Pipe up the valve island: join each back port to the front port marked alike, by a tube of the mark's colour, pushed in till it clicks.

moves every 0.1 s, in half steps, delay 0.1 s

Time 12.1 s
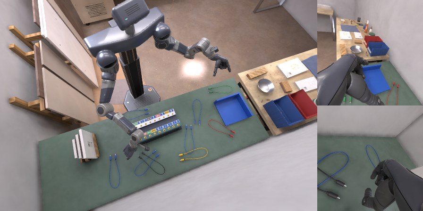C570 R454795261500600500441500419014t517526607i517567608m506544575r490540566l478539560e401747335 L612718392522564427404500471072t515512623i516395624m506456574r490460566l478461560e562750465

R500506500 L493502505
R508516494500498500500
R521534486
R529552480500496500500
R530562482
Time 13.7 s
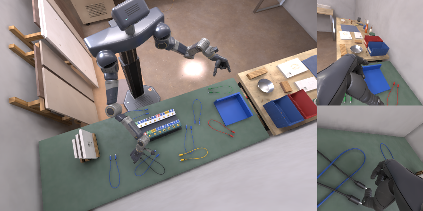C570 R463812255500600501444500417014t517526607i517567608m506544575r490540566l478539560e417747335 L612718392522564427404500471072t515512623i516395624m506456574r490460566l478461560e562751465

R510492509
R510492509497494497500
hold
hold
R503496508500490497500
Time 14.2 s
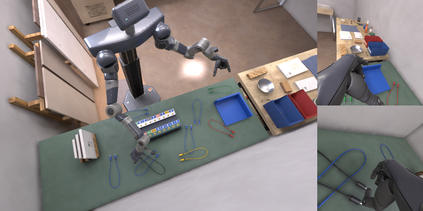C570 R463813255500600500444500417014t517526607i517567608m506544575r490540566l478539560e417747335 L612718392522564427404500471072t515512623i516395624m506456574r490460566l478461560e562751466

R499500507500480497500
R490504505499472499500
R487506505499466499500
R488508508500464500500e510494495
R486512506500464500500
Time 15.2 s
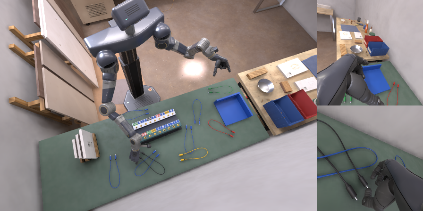C570 R461820255501600500484500401014t517526607i517567608m506544575r490540566l478539560e404753339 L612718392522564427404500471072t515512623i516395624m506456574r490460566l478461560e562751465

R499520504
R500508506
R503502506
hold
hold
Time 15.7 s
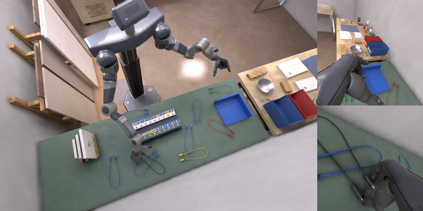C570 R463823255501600500484500401014t517526607i517567607m506544575r490540566l478539560e407754339 L612718392522564427404500471072t515512623i516395624m506456574r490460566l478461560e562751465

hold
hold
Ri500501501
R490504505
R487506505
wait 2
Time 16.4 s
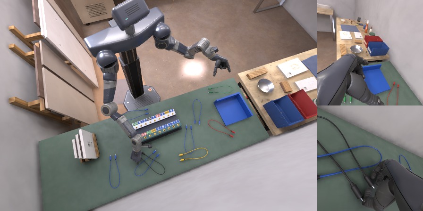C570 R463823255501600500485500401014t517526606i518567607m506544575r490540566l478539560e407754339 L612718392522564427404500471072t515512623i516395624m506456574r490460566l478461560e562751465

hold
R492510503501516501500t500505500i500496501
R493514502501532501500
R499512507500536500500i500496501
R503510511501536499500i500496501
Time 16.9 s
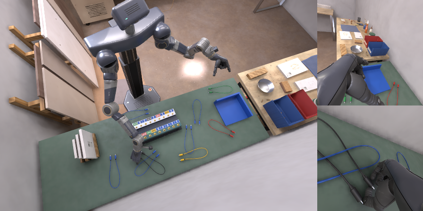C570 R463823254501600499473500404010t517529606i518564607m506544575r490540566l478539560e411752338 L612718392522564427404500471072t515512623i516395624m506456574r490460566l478461560e562750465

R509506514503536497500i500496501
R512504516503532497500t501501501i500496501
R511504518501518499500t501502501
Rt501503501i500497502
Rt502502500i500500501r500500499l501500499
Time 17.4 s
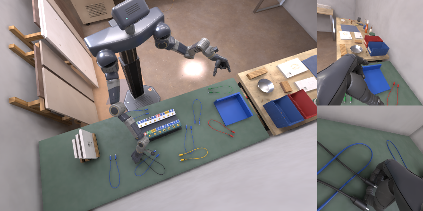C570 R463823253500600499444500417003t516532606i519558606m506544575r490540566l478539560e423749336 L612718392522564427404500471072t515512623i516395624m506456574r490460566l478461560e562750465

R512504519501496496500t502508497i501494498m500500497r500500497l501500498
R512504519t502513493i502489493l501500497
Rt502515493i502487493m500500497r500500497
R511500521i503486494m500500497r500500497l501500497
R512492519i502487495m500500497r500500497
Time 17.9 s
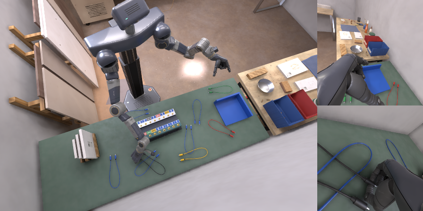C570 R463824253500600500444500417000t517535604i519557605m506544572r490540564l479539557e423749336 L612718392522564427404500471072t515512623i516395624m506456574r490460566l478461560e562750465

R516482518m500500497r500500497l500500498
R511466515498494496500i502487493m500500497r500500497l500500498
R503450511497496494500e521474489
R499438510495498493500t503514492m500500497r500501497l500501498
R500428508494498492500
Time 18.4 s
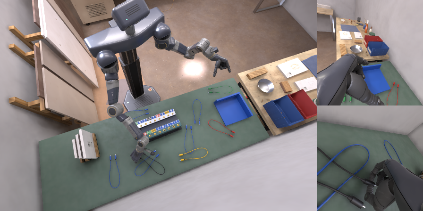C570 R462817254502600499443500418000t516535605i521556607m506544567r490540559l479539554e415748335 L612718392522564427404500471072t515512623i516395624m506456574r490460566l478461560e562751465

R508420510494496489500i500487491m500500497l500501498 L494498503500500500500
R509412508491494486500
R505412507490494488500m500501498r500501499l500501499
R497416506490496488500e511470483
R497418506490494488500e509468481
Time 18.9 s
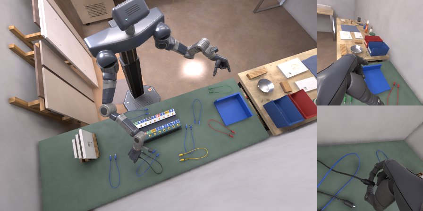C570 R464794255512599491445499416000t516535605i521556606m506544563r490541557l478541552e403746334 L612718392522565427404500471072t515512623i516395624m506456574r490460566l478461560e562750465

R497418506490492488500r499501499l500501499e512470484
R499418507490492488500e515472484
R500418508488490486500e516472482
R500418508487488488500e516474482
R502418510484486491500e519472482
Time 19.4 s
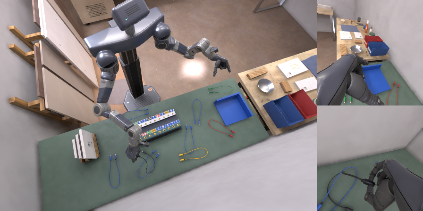C570 R465772256524595482451496413000t516535605i521556606m506545563r490542556l478542551e396743334 L612718392522565427404500471072t515512623i516395624m506456574r490460566l478461560e562751465

R503420511484484491500e519472482
R505418510484482491500e520470481
R505420510483482492500e522470479
R506420511481482494500e522470479
R509420514480480495500e522468479
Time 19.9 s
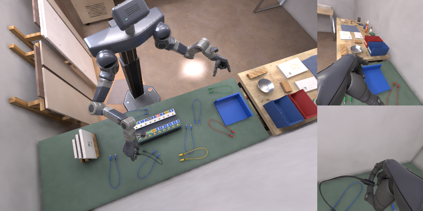C570 R469746258536589470466483408000t516535605i521556606m506545563r490542556l478542551e389738334 L612718392522565427404500471072t515512623i516395624m506456574r490460566l478461560e562751465

R509420517477478495500e523468481
R509420517477478495500e523470481
R512422516477476498500e525470479
R515422519476476500500e526468478
R517424520473476500500e525470479
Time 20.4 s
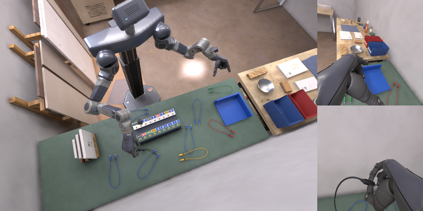C570 R474723262545580461485463408000t516535605i521556606m506545563r490542556l478542551e384733334 L612718392522565427404500471072t515512623i516395624m506456574r490460566l478461560e562750465

R518426522472476501500t505514493r500501500e529466477
R519430523470474503500e532466477
R522432526471474506500e532468477
R524436527471476506500e536466476
R525440529471476506500
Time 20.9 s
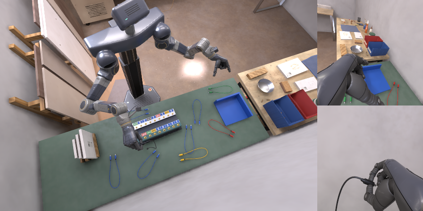C570 R481702268552570451508439421000t518535605i521556606m506545563r490543556l478542551e381726333 L612718392522565427404500471072t515512623i516395624m506456574r490460566l478461560e562750465

R527444530471478506500
R530448533471478508500
R531452534471480508500
R531460534476484505500e548464474
R530466533482486505500e551462474
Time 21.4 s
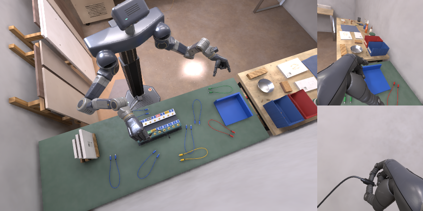C570 R490688276557560445527422443000t518535605i521556606m506545563r490543556l478542551e381721332 L612718392522565427404500471072t515512623i516395624m506456574r490460566l478461560e562750465

R525472529486490506500
R521478525489494503500
R515486519494496500500
R508490515499496499500
R500494508
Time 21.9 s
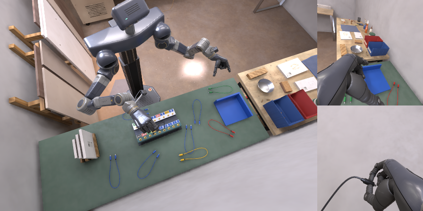C570 R499681283559556442535417456000t518535605i521556606m506545563r490543556l478542551e385715330 L612718392522565427404500471072t515512623i516395624m506456574r490460566l478461560e562750465

hold
hold
hold
hold
R490502499
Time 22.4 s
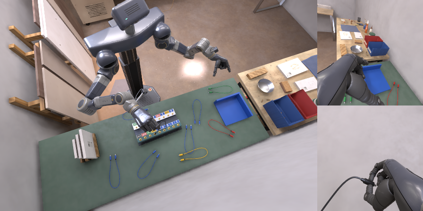C570 R500680284560556443535417456000t518535605i521556606m506545563r490543556l478542551e385715329 L612718392522565427404500471072t515512623i516395624m506456574r490460566l478461560e562750465

R489500498500500500500
hold
hold
hold
hold
